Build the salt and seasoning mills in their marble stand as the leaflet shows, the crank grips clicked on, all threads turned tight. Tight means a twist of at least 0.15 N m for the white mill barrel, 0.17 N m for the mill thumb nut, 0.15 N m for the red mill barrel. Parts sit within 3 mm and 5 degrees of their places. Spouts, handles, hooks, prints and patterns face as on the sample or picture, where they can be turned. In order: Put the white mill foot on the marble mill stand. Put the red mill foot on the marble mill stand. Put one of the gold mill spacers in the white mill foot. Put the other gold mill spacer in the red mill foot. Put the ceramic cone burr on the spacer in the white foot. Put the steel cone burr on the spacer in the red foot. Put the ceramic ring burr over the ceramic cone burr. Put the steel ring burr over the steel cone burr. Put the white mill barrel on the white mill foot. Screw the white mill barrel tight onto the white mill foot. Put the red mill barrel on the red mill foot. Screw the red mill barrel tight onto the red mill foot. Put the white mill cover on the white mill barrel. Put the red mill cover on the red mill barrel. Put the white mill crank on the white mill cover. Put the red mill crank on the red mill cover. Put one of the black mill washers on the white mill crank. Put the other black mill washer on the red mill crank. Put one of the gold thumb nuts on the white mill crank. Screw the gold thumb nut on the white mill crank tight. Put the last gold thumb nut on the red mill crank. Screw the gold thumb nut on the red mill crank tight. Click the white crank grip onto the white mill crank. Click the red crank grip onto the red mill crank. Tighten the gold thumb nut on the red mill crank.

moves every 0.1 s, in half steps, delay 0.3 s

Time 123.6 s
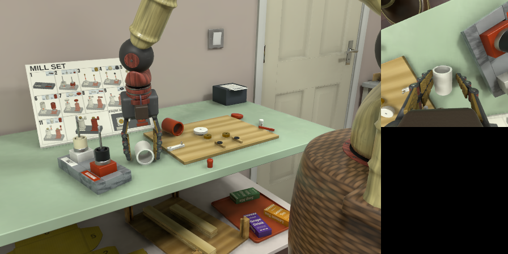C520 R461593458497599512403500474065e520441421

R502496502461500489500
R501496504461500489500
R501498504463500492500
R501496504463500492500
R503494505463500492500
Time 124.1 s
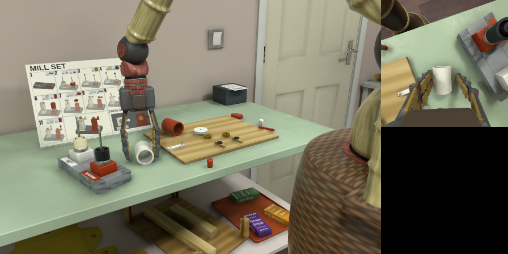C520 R460593459506598480403500474065e517450434

R503494505463500492500
R503496505461500489500
R501496504461500489500
R501496504465500492500
R503496503473500494500
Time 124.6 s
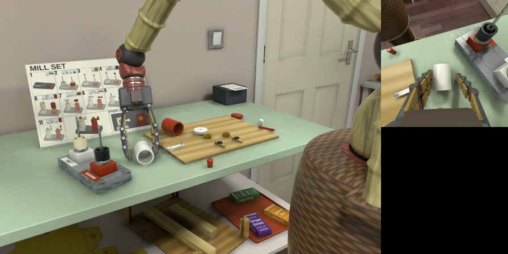C520 R459593461514584447403500474065e513466446

R506496501482500496500
hold
hold
hold
hold
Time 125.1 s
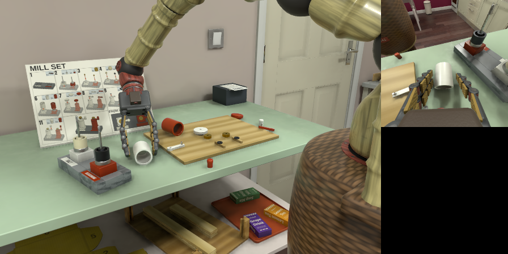C520 R459593462518571432403500474065e511480453

hold
R502496500500500500478
R502496498
hold
hold
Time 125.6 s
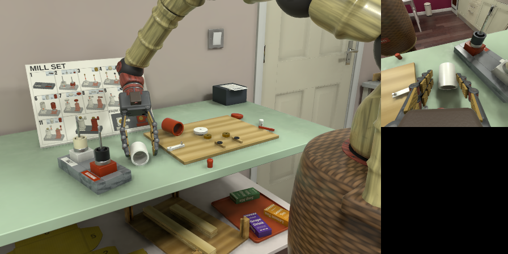C520 R459593462518571432403500474065e511480453

hold
hold
hold
hold
hold
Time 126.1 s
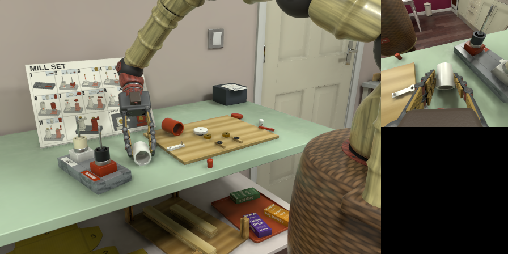C520 R459593462518571432403500474046e511480453

hold
R502476500511500507500
R502456500519498515500
R498438500528496521500
R499440496530494521500
R495440497532492522500
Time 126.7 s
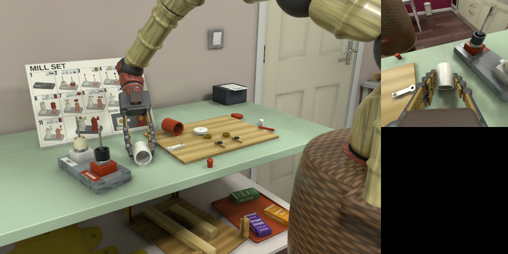C520 R459591462516574434403498474046e513472451

R492442498532494522500
R488444497532494522500
R487444495533494520500
R485446495531492519500
R481450492531492519500
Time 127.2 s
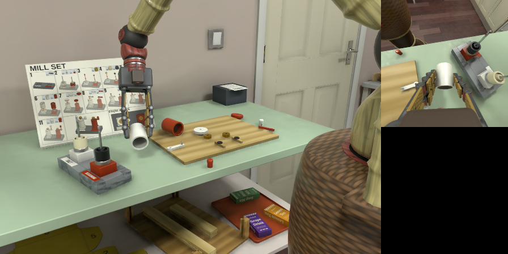C520 R457575461501592460407487466046e522447437

R479454491531494517500
R476454488531494517500
R474458488529494515500
R470460487529494515500
R468464487531494515500
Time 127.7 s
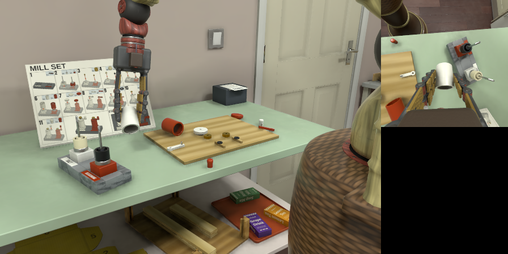C520 R452565460489598484411483457046e531431423

R467466484531494515500
R465468482531494515500
R463470481531494515500
R461472483533494516500
R461474483534494514500
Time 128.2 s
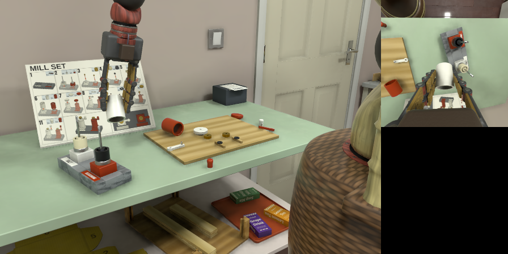C520 R442555456475596512417484447046e536424410

R459472483534494514500
R461474481532494513500
R459476481534494514500
R461482483536494514500
R466504486532496511500
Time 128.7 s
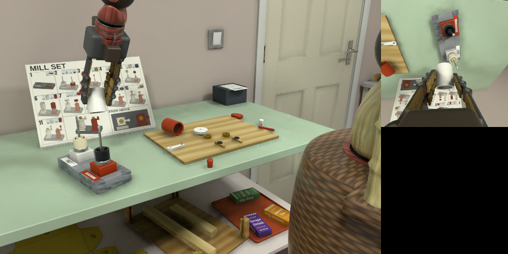C520 R431549451462585536421491439046e536424401

R476530488524498510500
R485554495
R492564498505498503500
R500560502
R506548501502500500500
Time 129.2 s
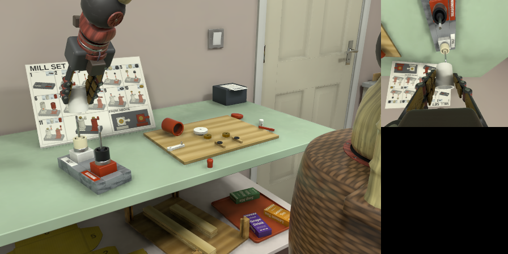C520 R423554447454572552424499435046e532433395

R506526501
R506512499
R504502501
hold
hold
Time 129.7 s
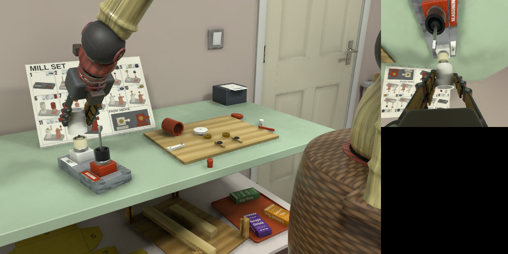C520 R422565447454571553424499435046e528440396

hold
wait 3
R505508497
R507522495502500502500
R507530497
R502528498
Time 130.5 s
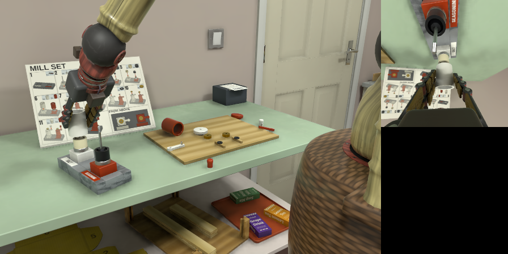C520 R422566447454571553424499435046e527441396

R502526498
R504526499
R504518499
R504512501
hold
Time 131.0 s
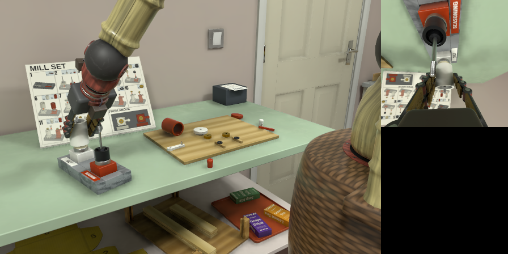C520 R423574447453570554424499435046e525447396

R504508499
hold
hold
R504508499498500500518
hold
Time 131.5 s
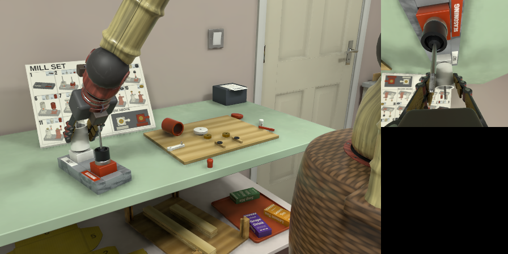C520 R423575447453570554424499435046e524448396

hold
hold
R502496500
hold
hold
hold
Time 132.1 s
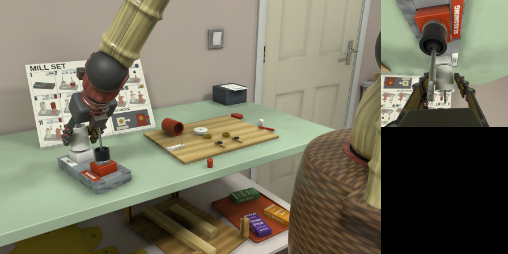C520 R422577447453570554424499435064e524449396

hold
hold
R503494503490496488500
R503490505483494476500
R499486506479492473500
R499492504479490473500
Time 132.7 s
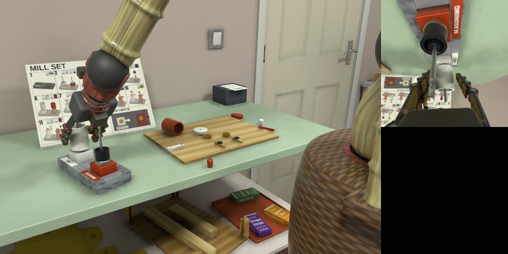C520 R423577446453571553424499435064e523447397

R500490502479490475500
R500488502479490475500
R500488502479490475500
R502488502479490475500
R500488500477488476500
